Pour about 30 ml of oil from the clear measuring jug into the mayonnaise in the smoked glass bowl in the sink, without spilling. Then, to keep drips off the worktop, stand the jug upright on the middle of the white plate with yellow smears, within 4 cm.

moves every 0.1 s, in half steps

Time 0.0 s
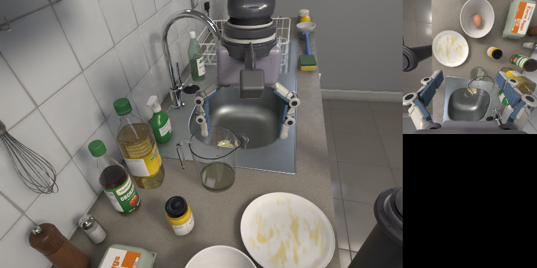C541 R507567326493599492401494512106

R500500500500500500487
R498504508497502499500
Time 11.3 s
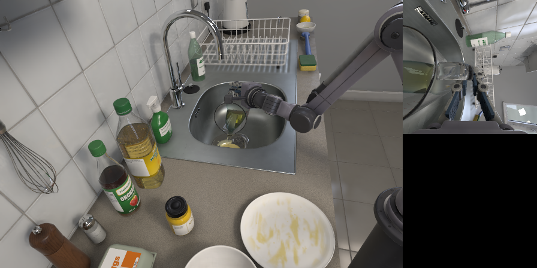C541 R514621451461524589510405530009

R498496496
R499498498502500499500
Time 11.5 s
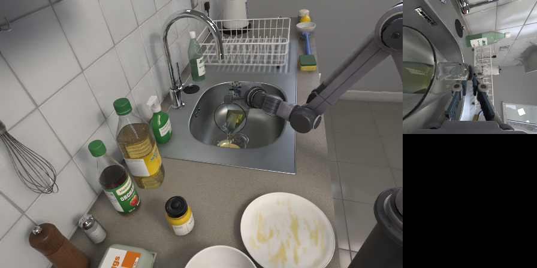C541 R514621451461524589510405530009

hold
hold
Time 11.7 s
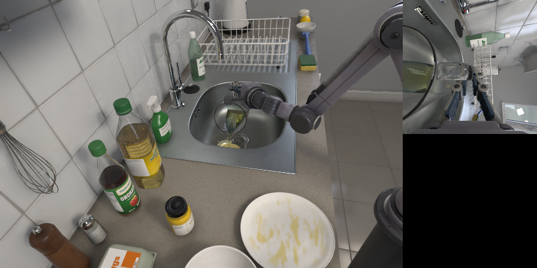C541 R514621451461523589509405529009

hold
hold
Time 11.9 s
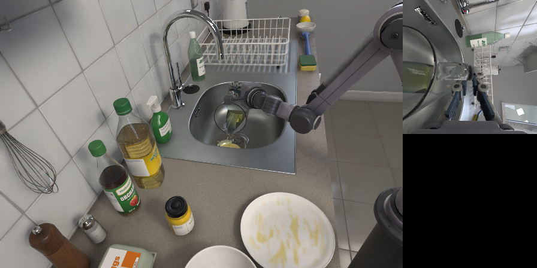C541 R514621451461523589509405529009

hold
R501500502498500501500
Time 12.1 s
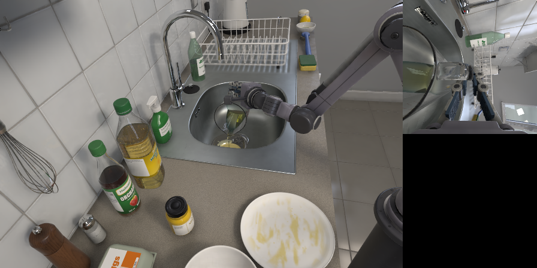C541 R514621451461523589509405529009

R505508513487500505500
R510516527477500508500
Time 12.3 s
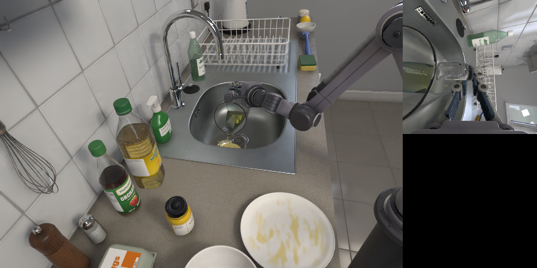C541 R514622453461528587511407535009

R511516533471500509500
R509514529473500508500
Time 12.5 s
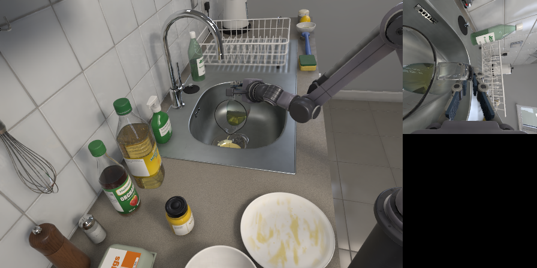C541 R515624456460537584514412545009

R507508517483500507500
R503502505495500503500
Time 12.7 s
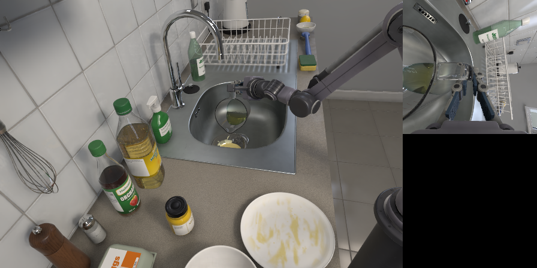C541 R516625458459539582516414549009

hold
hold
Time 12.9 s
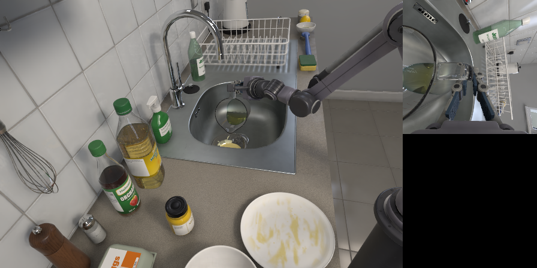C541 R516625458459540582516414549009

R500490487495498503500
R499480473488496504500
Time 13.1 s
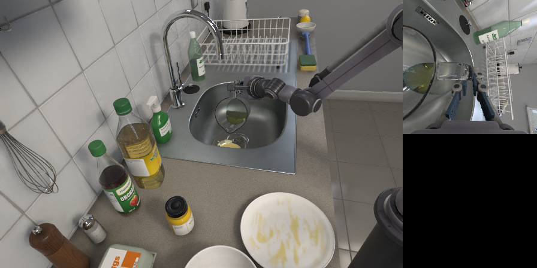C541 R516623456458541581516416552009

R500470454481496506500
R500460441474494507500
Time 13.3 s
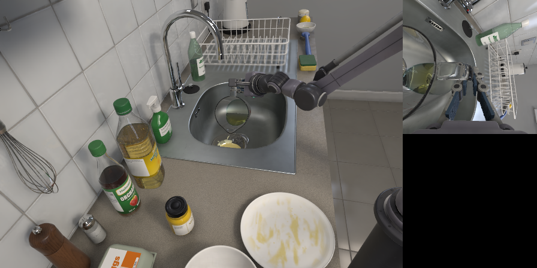C541 R516620451455547576517421559009

R501452431471492509500
R501446427469490510500
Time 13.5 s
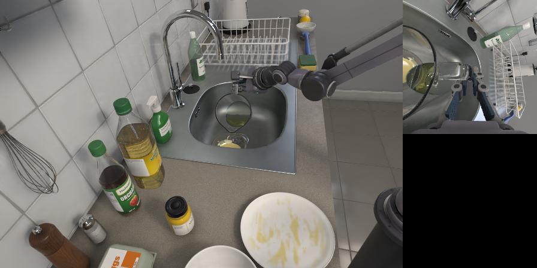C541 R516614443452554569517429568009

R502448419466490509500
R501452418466490509500
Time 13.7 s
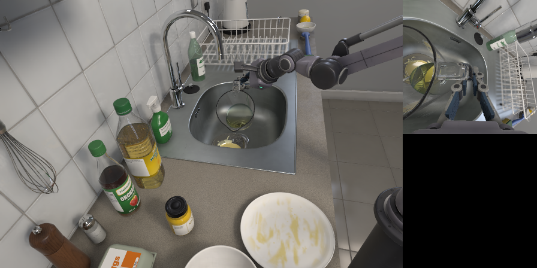C541 R517609434448561559516439577009

R503456412466488509500
R503462410465486507500
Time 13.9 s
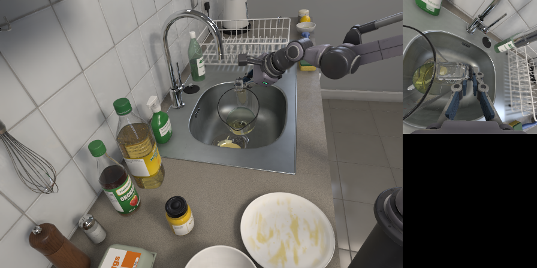C541 R517604425443566549514450585009

R502470403464486506500
R503478401466486505500
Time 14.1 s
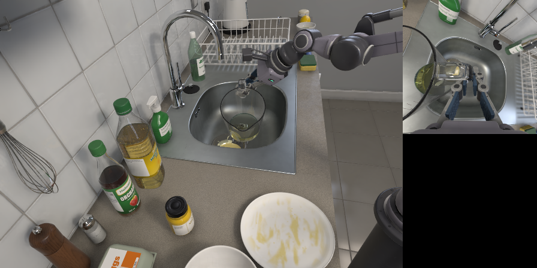C541 R517601414440571537510461592009

R504488393468484504500
R505496391468484504500
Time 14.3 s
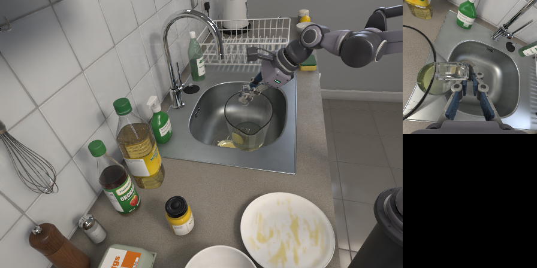C541 R518600402437574525505472596009

R503506392471484502500
R504512393475484500500
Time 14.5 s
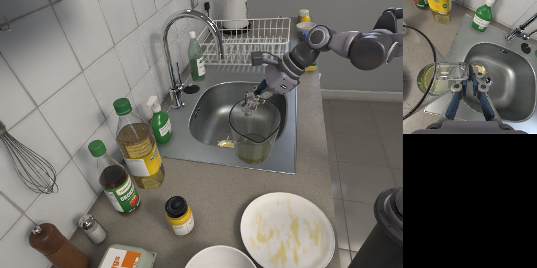C541 R518601391436575514499481598009

R505518391477484499500
R506522392479484500500
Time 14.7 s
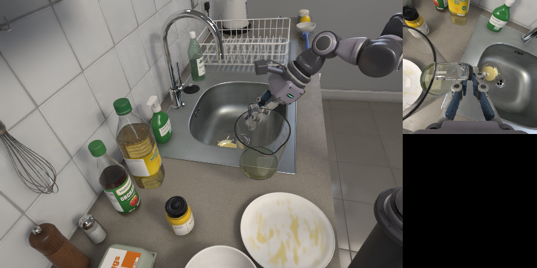C541 R519603379436576504494489599009

R506524394481484499500
R506524394483482498500
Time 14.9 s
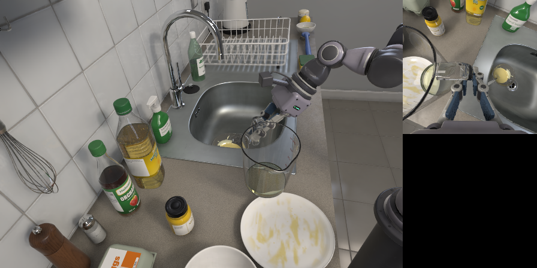C541 R520606367436577496488495599009

R507522396486482499500
R507524399486484499500
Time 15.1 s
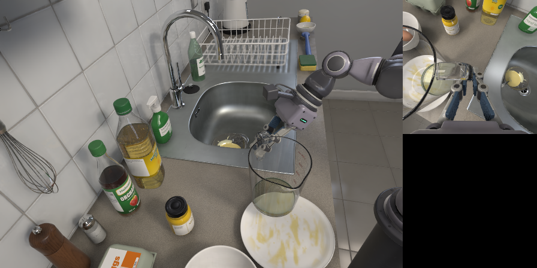C541 R521609356437577488481500598009

R506528410487486498500
R506530431492488498500
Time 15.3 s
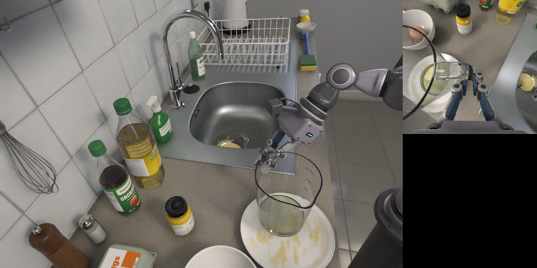C541 R522612347438576482476503597009

R505528459495492498500
R501522481
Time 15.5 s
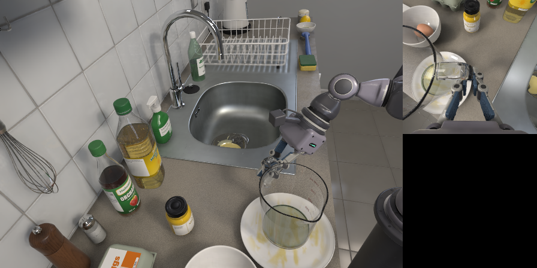C541 R522615343439576480474504596009

R500512496497498499500
R500504500
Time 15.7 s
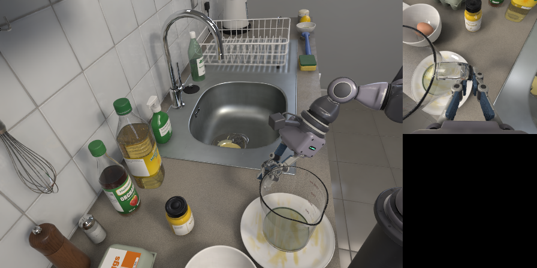C541 R522616343439576479473505596009

hold
hold
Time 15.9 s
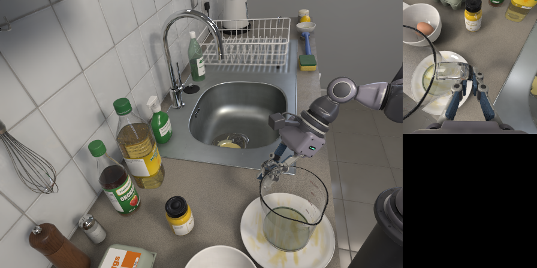C541 R522616343439577479473505596009

R500500500
R500506500
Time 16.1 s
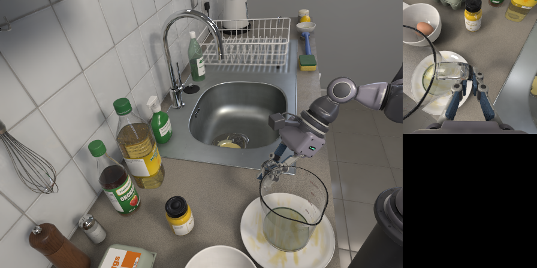C541 R522616343439577479473505596009

R501510502497500499500
R501510502
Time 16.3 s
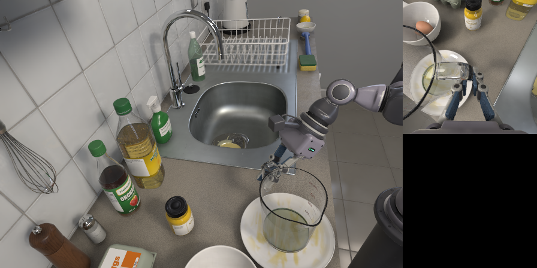C541 R522618343439576479473505596009

R501510502
R501508502
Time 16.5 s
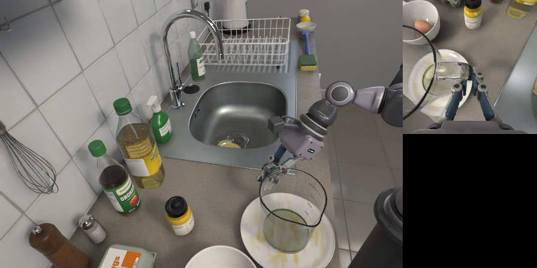C541 R522619343439577479473505596009

R501506502
R500506500
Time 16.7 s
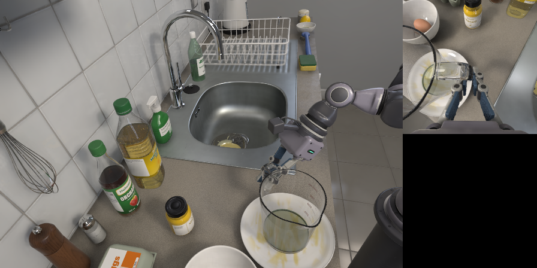C541 R522619344439577479473505596009

R500506500
R500504500
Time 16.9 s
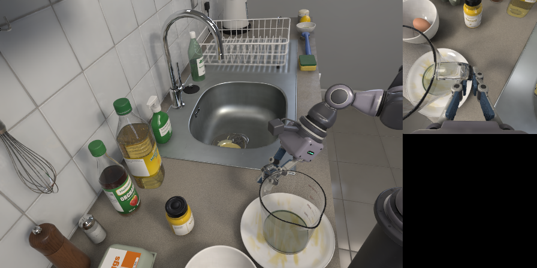C541 R522620344439577479473505596009

R500504500
R500504500
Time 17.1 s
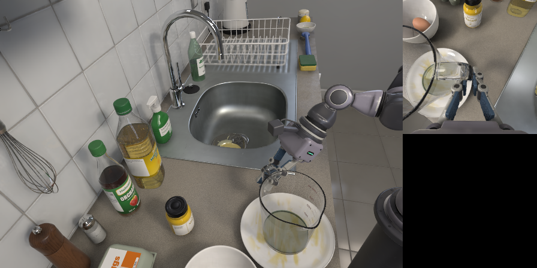C541 R522621344439576479473506596009

R500506500
R500498500
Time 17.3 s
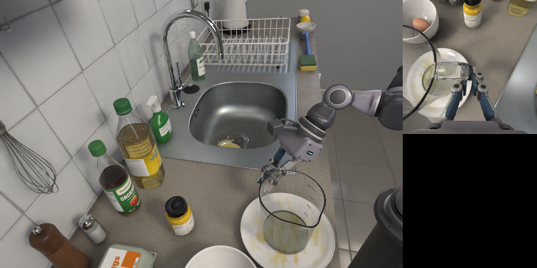C541 R522621344439576478473506596009

hold
hold
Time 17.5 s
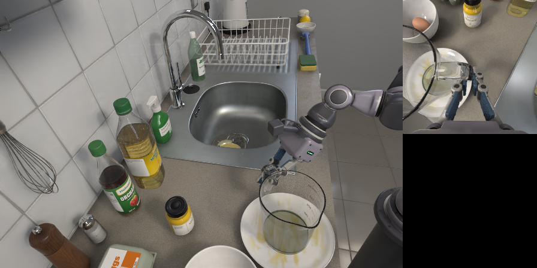C541 R522621344439577479473505596009

hold
hold
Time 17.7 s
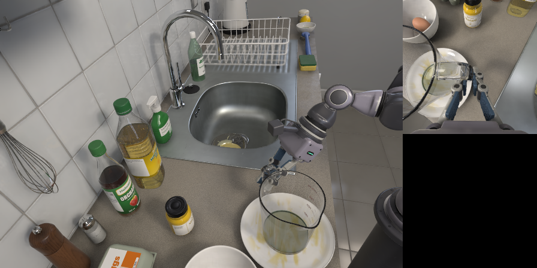C541 R522621344439577479473505596009

hold
R500500500500500500517
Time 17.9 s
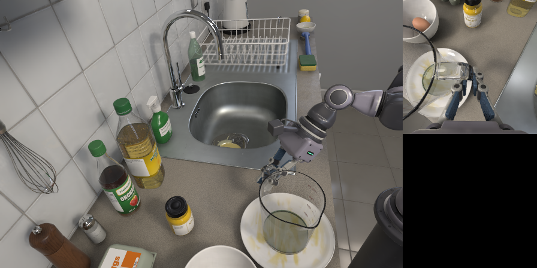C541 R522621344439577479473505596009

hold
hold
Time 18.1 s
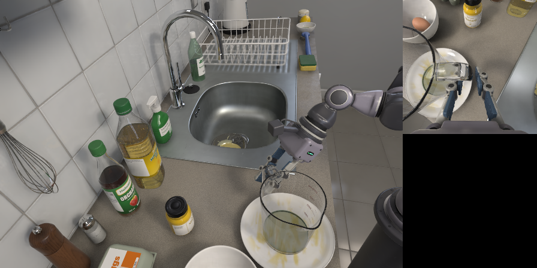C541 R522621344439577479473505596026

hold
R505494502
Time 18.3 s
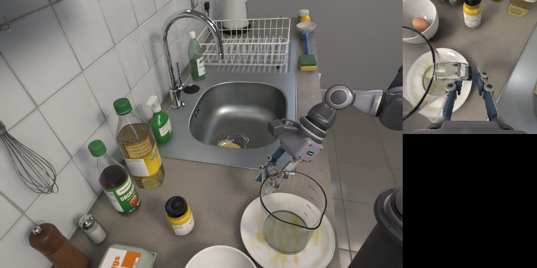C541 R522620344439577479473505596026

R515482503
R527466508
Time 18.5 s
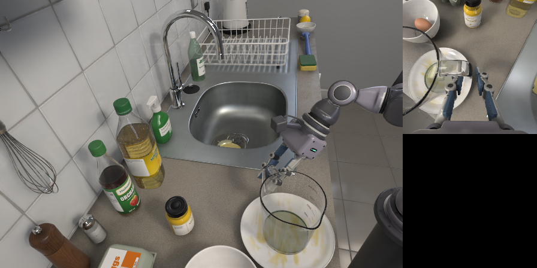C541 R524618344439577479473505596026

R541450512
R549436515
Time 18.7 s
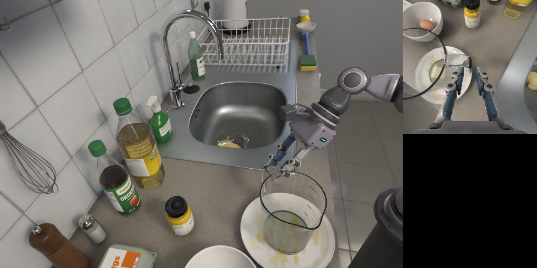C541 R529612346439577479473505596026

R550426516
R543418516500500500532
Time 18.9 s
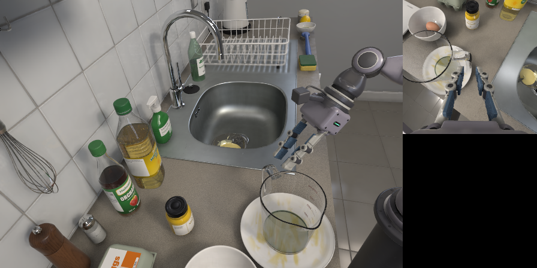C541 R534603348439577479473505596026

R533412511
R524418507500500500540
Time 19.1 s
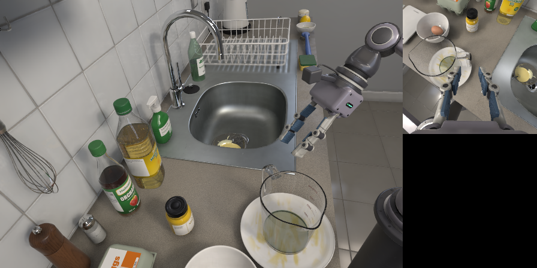C541 R538594349439577479474505596050

R514438504500500500540
R508462502500500500527
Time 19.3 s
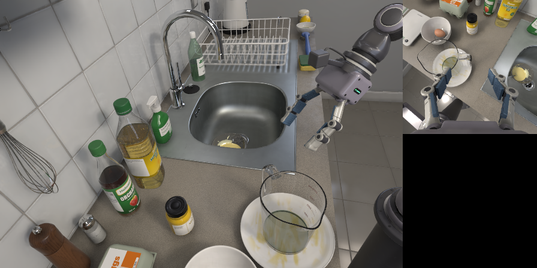C541 R539588349439577479474505596082

R503484501
R500496500
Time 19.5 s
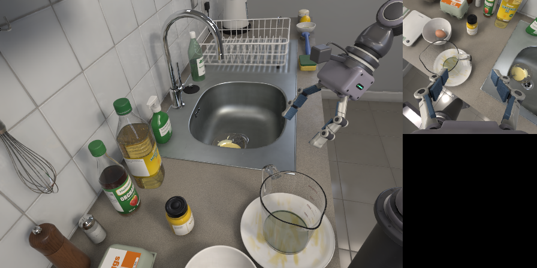C541 R539587349439577479474505596090

hold
hold
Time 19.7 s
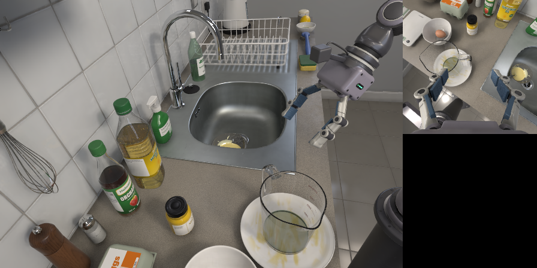C541 R539587349439577479473505596090

hold
hold
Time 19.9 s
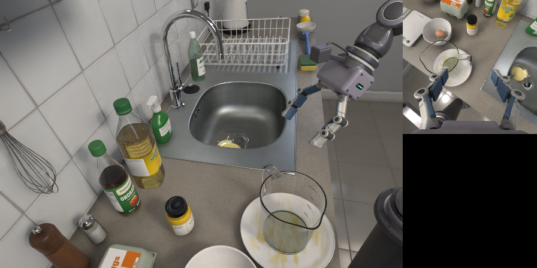C541 R539587349439577479473505596090

hold
hold
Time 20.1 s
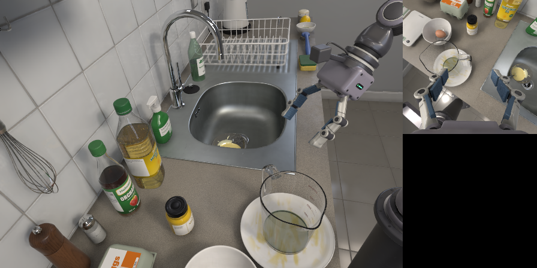C541 R539587349439577479473505596090

hold
hold
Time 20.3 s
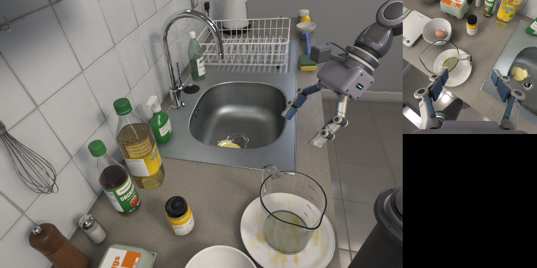C541 R539587349439577479473505596090

hold
hold
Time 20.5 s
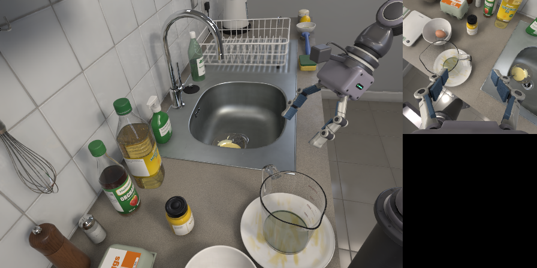C541 R539587349439577479473505596090

hold
hold
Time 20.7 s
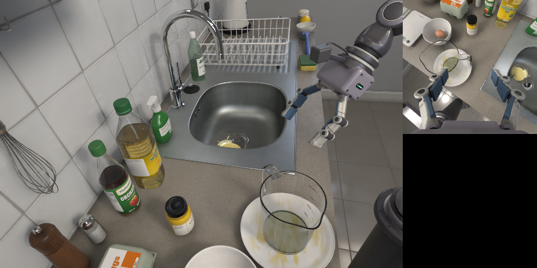C541 R539587349439577479473505596090

hold
